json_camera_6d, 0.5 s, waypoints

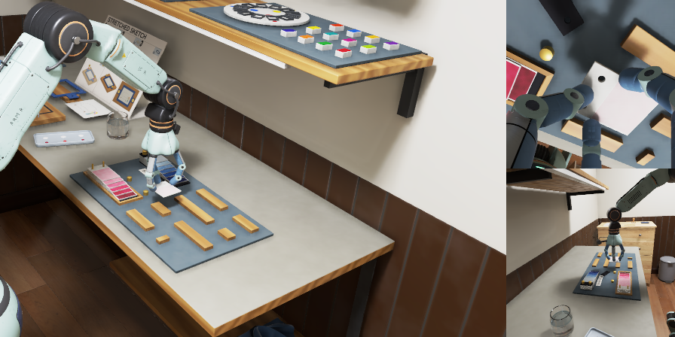R -248 31 1590, -10 89 45, 66 40 -64, 35, tips 0 -6 146, 31 17 147, -30 19 148. Base. Camera 833, 10 -89 -44
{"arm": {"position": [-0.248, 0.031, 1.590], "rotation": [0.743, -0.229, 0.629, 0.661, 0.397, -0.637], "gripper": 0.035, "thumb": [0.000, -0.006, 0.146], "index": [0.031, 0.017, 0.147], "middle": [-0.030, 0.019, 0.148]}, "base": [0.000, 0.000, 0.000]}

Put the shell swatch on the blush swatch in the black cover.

{"arm": {"position": [-0.390, -0.026, 1.671], "rotation": [0.744, -0.233, 0.627, 0.659, 0.410, -0.630], "gripper": 0.020, "thumb": [0.000, -0.006, 0.146], "index": [0.015, 0.015, 0.143], "middle": [-0.016, 0.017, 0.144]}, "base": [0.000, 0.000, 0.000]}
